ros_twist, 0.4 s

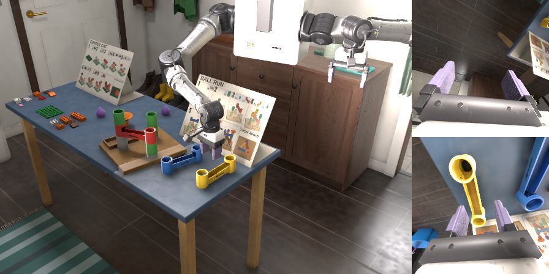R 552 -11 116, -1 0 -100, -31 -95 0, 53. L 354 405 420, 0 0 -100, 0 -100 0, 94. Base. Camera 1674 603 915, -76 -43 -50, -49 87 -1

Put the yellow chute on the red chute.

right_twist: {linear: {x: -0.004, y: 0.049, z: -0.045}, angular: {x: 0.00, y: -0.02, z: -0.02}}
right_gripper: {position: 0.053}
left_twist: {linear: {x: 0.000, y: 0.000, z: 0.000}, angular: {x: 0.00, y: 0.00, z: 0.00}}
left_gripper: {position: 0.094}
cmd_vel: {linear: {x: 0.000, y: 0.000}, angular: {z: 0.000}}
